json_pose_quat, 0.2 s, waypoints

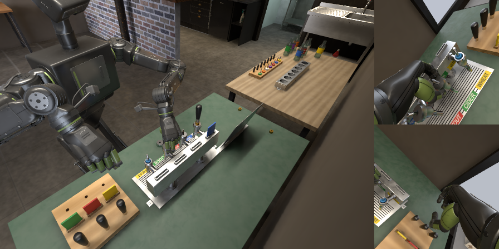R 481 -282 1137, 1 1 -100, 100 -2 1, 15, tips 17 26 106, 17 68 108, 6 43 74, -10 41 66, -22 39 59. L 505 -24 964, -1 0 -100, -78 63 1, 32, tips 21 -21 124, 23 -71 125, 6 -67 125, -10 -40 59, -21 -40 53. Base. Camera 817 -446 1590, -34 64 -69, 87 49 3
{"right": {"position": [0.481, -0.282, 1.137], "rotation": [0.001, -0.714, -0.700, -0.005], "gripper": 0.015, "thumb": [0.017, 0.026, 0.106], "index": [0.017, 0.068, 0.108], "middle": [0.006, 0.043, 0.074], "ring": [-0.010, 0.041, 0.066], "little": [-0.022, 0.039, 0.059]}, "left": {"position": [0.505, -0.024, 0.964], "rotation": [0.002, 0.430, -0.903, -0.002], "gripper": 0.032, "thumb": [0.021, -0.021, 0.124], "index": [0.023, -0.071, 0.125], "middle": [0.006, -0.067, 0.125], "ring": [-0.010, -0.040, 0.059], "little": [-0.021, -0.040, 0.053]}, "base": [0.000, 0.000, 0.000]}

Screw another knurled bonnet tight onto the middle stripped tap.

{"right": {"rotation": [0.000, -0.712, -0.703, -0.003], "thumb": [0.017, 0.025, 0.107], "middle": [0.006, 0.044, 0.073]}, "left": {"position": [0.504, -0.024, 0.964], "rotation": [0.001, 0.311, -0.950, 0.004], "gripper": 0.018, "thumb": [0.016, -0.052, 0.115], "index": [0.022, -0.053, 0.120], "middle": [0.006, -0.055, 0.120], "ring": [-0.010, -0.041, 0.057], "little": [-0.021, -0.040, 0.052]}, "base": [0.000, 0.000, 0.001]}
